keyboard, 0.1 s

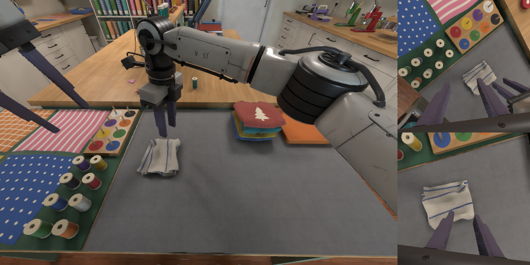R -101 335 348, -7 100 0, 41 3 91, 43. L -267 186 235, 14 98 17, 48 -22 85, 59. Base. Head 0 46. Camera 1257, 0 72 70, 100 0 0

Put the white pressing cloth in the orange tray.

R> a1 f1 w3 q3
